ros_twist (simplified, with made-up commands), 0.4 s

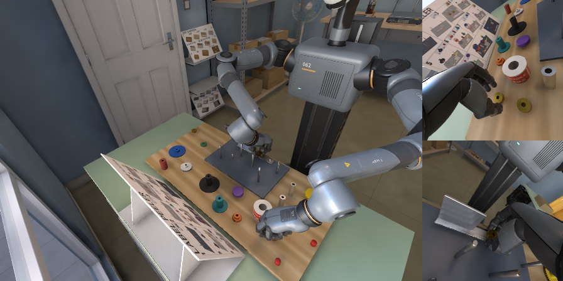R 454 -57 42, -9 1 -100, -97 21 9, 18, tips 16 31 123, 25 65 125, 6 67 123, -13 40 63. L 710 179 50, -1 -1 -100, -61 79 0, 38, tips 17 -20 124, 26 -74 125, 6 -75 125, -13 -40 67. Base. Camera 1032 288 662, -52 -57 -64, -70 71 -6

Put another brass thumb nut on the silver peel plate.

right_twist: {linear: {x: -0.003, y: 0.001, z: 0.000}, angular: {x: 0.00, y: -0.02, z: -0.72}}
right_gripper: {position: 0.002}
right_thumb: {thumb_x: 0.008, thumb_y: 0.031, thumb_z: -0.023}
right_index: {index_x: -0.003, index_y: -0.016, index_z: -0.010}
right_middle: {middle_x: 0.000, middle_y: -0.018, middle_z: -0.010}
right_ring: {ring_x: 0.000, ring_y: 0.000, ring_z: -0.004}
left_twist: {linear: {x: 0.000, y: 0.005, z: -0.048}, angular: {x: 0.01, y: -0.02, z: 0.00}}
left_gripper: {position: 0.016}
left_thumb: {thumb_x: 0.002, thumb_y: -0.033, thumb_z: -0.005}
left_index: {index_x: -0.001, index_y: 0.020, index_z: -0.002}
left_middle: {middle_x: 0.000, middle_y: 0.019, middle_z: -0.005}
left_ring: {ring_x: 0.000, ring_y: 0.000, ring_z: 0.000}
cmd_vel: {linear: {x: 0.000, y: 0.000}, angular: {z: -0.002}}
